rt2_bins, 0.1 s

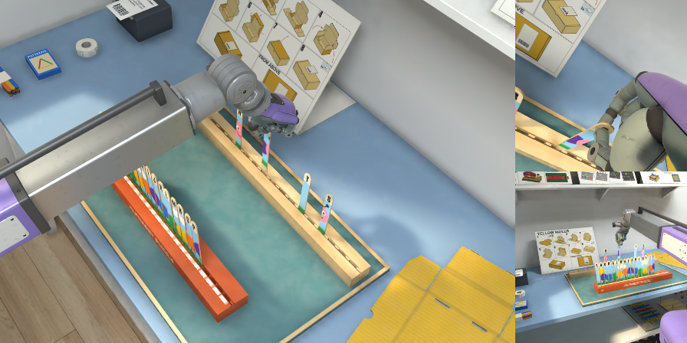R 854 185 170, -7 2 -100, 99 15 -6, 0, tips 18 41 103, 20 52 102, 7 33 78, -8 29 70, -16 30 61. Base. Camera 464 -601 1101, 27 58 -77, 92 -38 4

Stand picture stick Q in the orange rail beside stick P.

0 117 122 132 128 128 128 255 128 128 128 128 128 128 128 128 127 128 128 127 128 128 128 128 128 128
